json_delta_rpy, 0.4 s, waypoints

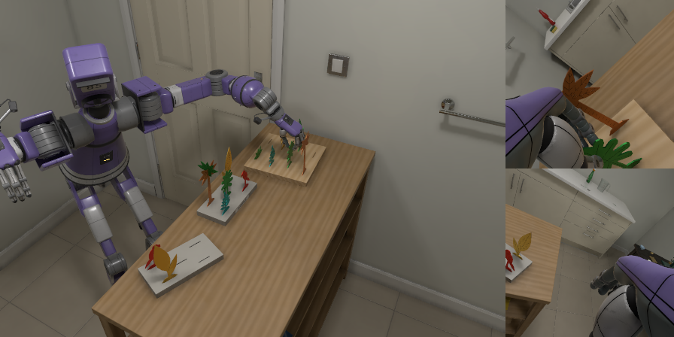R 377 -326 357, 0 0 -100, 100 0 0, 96, tips 15 -12 123, 21 106 124, 4 106 125, -13 107 122. L 464 585 122, -9 18 -98, -90 -44 0, 13, tips 15 -33 124, 21 -61 125, 4 -61 125, -12 -61 122. Base. Camera 1410 -376 1042, -62 50 -61, 63 78 0

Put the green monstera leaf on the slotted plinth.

{"right": {"position": {"x": -0.1, "y": -0.2, "z": 0.0}}, "left": {"position": {"x": 0.1, "y": 0.2, "z": -3.0}, "rotation": {"roll": 0.0, "pitch": -0.1, "yaw": 0.0}, "grip": 0.06, "thumb": {"thumb_x": -0.1, "thumb_y": -4.4, "thumb_z": 0.3}, "index": {"index_x": 0.0, "index_y": 5.9, "index_z": 0.2}, "middle": {"middle_x": 0.0, "middle_y": 5.6, "middle_z": 0.0}, "ring": {"ring_x": 0.0, "ring_y": 5.0, "ring_z": 0.0}}, "base": {"forward": 0.2, "left": -0.1, "turn_left": 0.0}}
